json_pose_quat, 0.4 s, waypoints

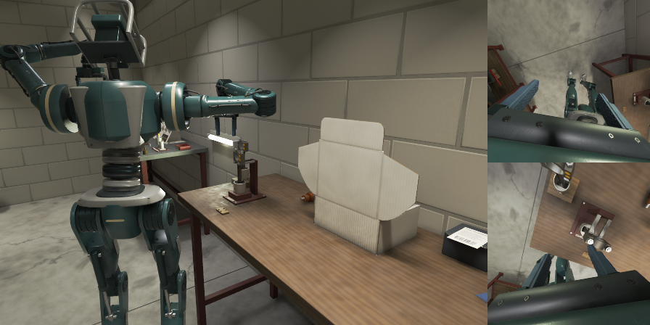R 274 -384 302, -1 1 -100, -41 -91 0, 70. L 389 243 489, 0 0 -100, 0 -100 0, 110. Base. Camera -1109 -430 516, 97 -2 -25, -3 -100 -2
{"right": {"position": [0.274, -0.384, 0.302], "rotation": [0.003, -0.977, 0.212, 0.006], "gripper": 0.070}, "left": {"position": [0.389, 0.243, 0.489], "rotation": [0.000, 1.000, 0.001, 0.000], "gripper": 0.110}, "base": [0.000, 0.000, 0.000]}

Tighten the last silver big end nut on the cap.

{"right": {"position": [0.313, -0.340, 0.276], "rotation": [0.005, -0.981, -0.195, 0.004]}, "left": {"position": [0.389, 0.243, 0.488]}}
